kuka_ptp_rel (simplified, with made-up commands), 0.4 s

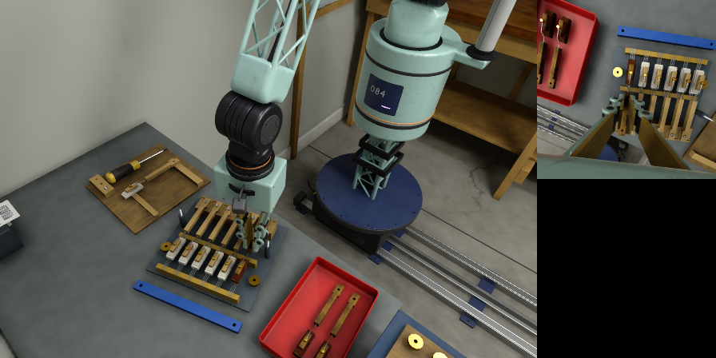R joints -5 53 96 0 31 -15, 857 72 76, 1 0 -100, 33 -94 0, 10. Torso joints 148. Base. Camera 1207 422 785, -53 -46 -72, -66 75 1

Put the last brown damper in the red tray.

PTP_REL {A1 -2.95, A2 -2.25, A3 -1.91, A4 0.10, A5 4.51, A6 6.90}
GRIP(0.0)
